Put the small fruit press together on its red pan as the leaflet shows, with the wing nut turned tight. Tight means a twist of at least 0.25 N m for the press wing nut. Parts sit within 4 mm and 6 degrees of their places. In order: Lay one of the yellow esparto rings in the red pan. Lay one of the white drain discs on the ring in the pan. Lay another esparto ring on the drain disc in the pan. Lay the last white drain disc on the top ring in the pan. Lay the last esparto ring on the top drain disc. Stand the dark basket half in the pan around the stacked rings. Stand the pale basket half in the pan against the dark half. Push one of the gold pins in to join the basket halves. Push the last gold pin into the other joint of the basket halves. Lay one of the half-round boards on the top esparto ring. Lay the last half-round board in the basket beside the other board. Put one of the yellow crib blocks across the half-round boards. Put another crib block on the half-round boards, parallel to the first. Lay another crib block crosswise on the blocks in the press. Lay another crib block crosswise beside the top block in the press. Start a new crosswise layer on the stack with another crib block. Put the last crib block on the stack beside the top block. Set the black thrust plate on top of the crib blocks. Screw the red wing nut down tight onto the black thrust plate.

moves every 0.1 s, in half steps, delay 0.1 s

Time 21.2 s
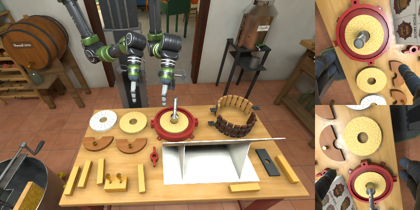C543 R467621408498600501519499598111t500435646i512563647m488564647e403596473 L504620397503600499463501407110t500564646i512437647m488437647e495598492

R406558533499536502500 L383560493499536502500m500499500
R408560534501536503500 L383560493499536502500
R408560534501536503500 L383560493499536502500
R408558534502536501500 L382560494499536502500
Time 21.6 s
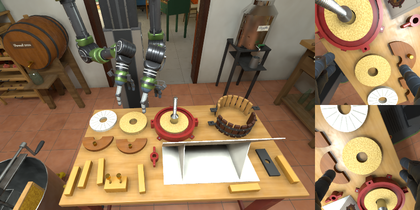C543 R450631414498600502541499591112t500435646i512563647m488564647e391598481 L483631395503600499443501418112t500565646i512436647m488436647e496598493

R409558532500536500500 L380560493499536502500
R410560530500536500500 L379560495499536502500
R412560531500536500500 L379560495499536502500
R412560531500536500500 L378560497499536502500
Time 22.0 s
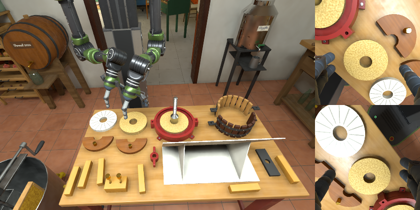C543 R434642419499600502560499580112t500435646i512563647m488564647e380598490 L462642394503600499426501432112t500565646i512436647m488436647e495598488

R415560531499536502500 L377560496499536502500
R416560529499536502500 L376560498499536502500
R417558527499536502500 L377560499499536502500
R418558525500536500500 L378560501501536503500
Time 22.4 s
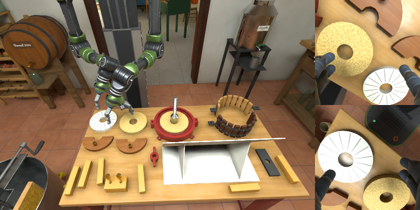C543 R418653424499600502577499564112t500435646i512563647m488564647e373597499 L440652393503600498413502450112t500565646i512436647m488436647e490598480

R425554525500534500500 L385556501501534503500
R439542519500526500500 L408544502499526502500
R458530514499518502500 L436530501499518502500
R477514508 L467516502498510504500
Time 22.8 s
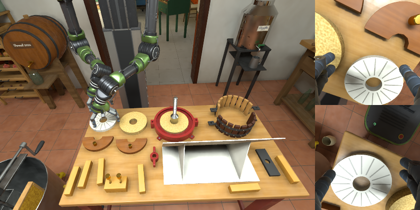C543 R406662428500600503587499549112t500435646i512563647m488564647e372595505 L421662393503600498405502468112t500565646i512436647m488436647e483596471

R493506505 L487506502
hold
hold
L502498501500500500500
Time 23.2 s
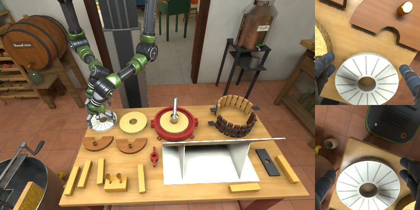C543 R404663428499600502589499546112t500435646i512563647m488564647e371595506 L418663394501600497404500471112t500565646i512436647m488436647e483596471

hold
hold
R501506503 L500508500
R501518503 L502520501
R501534503 L502536501
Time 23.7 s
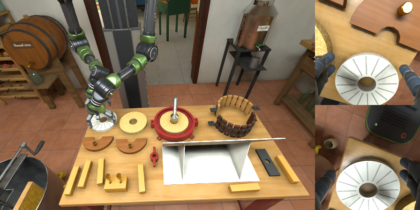C543 R404664428499600502589500546112t500435646i512563647m488564647e371595505 L418664393501600497404501471112t500565646i512436647m488436647e482595470

R502546501 L502546501
R502546501 L502548501
R502538501 L502540501
R503524499 L500524504
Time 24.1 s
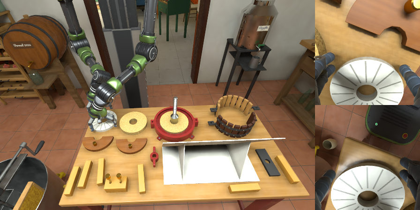C543 R404672428499600503589500546112t500435646i512563647m488564647e372596504 L418672393501600498404501471112t500565646i512436647m488436647e481595469

R503512495 L498510508
R506502489 L497502514
R508500486 L495498518
R508498486 L495498518
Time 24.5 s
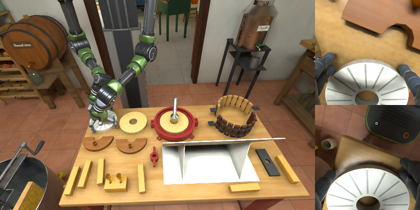C543 R404674427499600502589500546112t500435646i512563647m488564647e374596502 L418674394501600497404501471112t500565646i512436647m488436647e481595470

R506498489 L496498516
R504492493 L498494512
R503482495t500501500 L497484510
R505466496m500497500 L501468507
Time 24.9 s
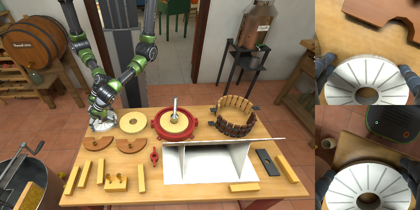C543 R405674426499600503589500546113t500434645i512563647m488566646e374596502 L417673396501600497404500471113t500565645i512436647m488435646e482596471

R507450495 L505454507502498501500m500502500
R520440493498494499500 L524442506502492501500m500503500
R535434490500486500500m500496501 L545438506502486501500t500499500
R554436484500478500500 L572440506503478499500m500504501
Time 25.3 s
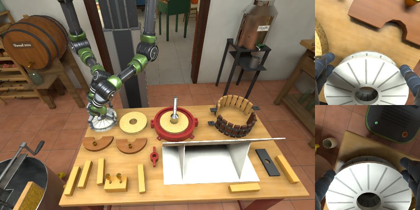C543 R406666425499600503588500548113t500434645i512563647m488566646e374596502 L419665396501600497405500468113t500566645i512436647m488434646e485597474

R568438480500472500500m500495501 L591442505501472498500
R579442477498468499500 L602446506500468500500
R582442476499466497500m500494501 L606446506500466500500m500504501
R583442477499466497500 L605446508502466501500t500498501
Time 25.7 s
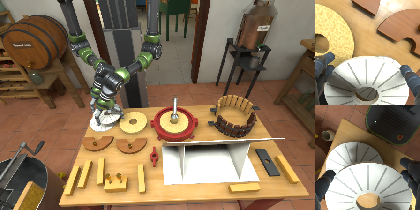C543 R418656422498600503578500562113t500434645i512563647m488566646e376597496 L435655396501600497412500453113t500566645i512436647m488435646e492598483

R582442476499464497500t500502501 L604446510503466499500m500505501
R582442475498464499500 L604446510503466499500
R585442474498466499500t500503501m500494502 L604446510501466498500
R585442474499466497500 L603446509501466498500t500497500
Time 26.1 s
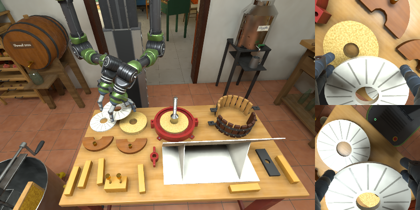C543 R431646418497600502563500578113t500434645i512563647m488565646e382598488 L454646396502600498424500435113t500566645i512436647m488435646e496598491

R585442474499466497500 L602446510501466498500m500506502
R586444472499466497500m500493502 L599446511502466501500
R588444473500466500500 L599446511500466500500t500497501
R588442473501464498500t500503500 L598446513500466500500
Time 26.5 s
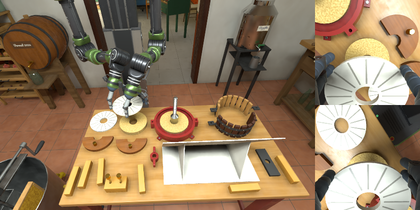C543 R446637414497600502546499589113t500434645i512563647m488565647e391598481 L473636397502600498439500421113t500566645i512436647m488435647e496598496

R588442473499464497500m500492501 L596446512501466498500
R591442472499466497500 L594446511503464499500m500507501
R591442472499466497500t500503501 L594446511503466499500
R593442472499466497500t500504501 L593446513500466500500t500496501
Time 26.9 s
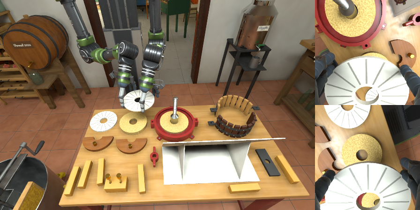C543 R461627409496600502526499597113t500434645i512563647m488565646e402596473 L491627398502600499457500410113t500566645i512436647m488435647e495598496

R593444472499464497500m500492501 L592446512500466500500
R595448473499464497500 L592450512500464500500
R597456474499464497500m500491502 L592458512501464498500
R601470471499464497500t500504502 L593474513501464498500
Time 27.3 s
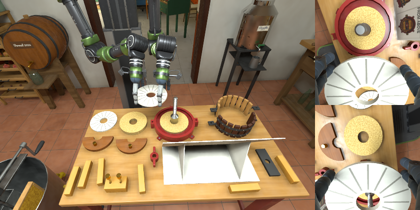C543 R477618404496600501504499600113t500434645i512563647m488565646e414592466 L508618400502600499478500403113t500566645i512436647m488435646e495598493

R605484471499462497500 L596486512500464500500t500496501m500508502
R605492471499462497500 L593496513500464500500
R600498475499464497500m500490502 L587500512500464500500
R581498481499472497500 L568502510501472498500
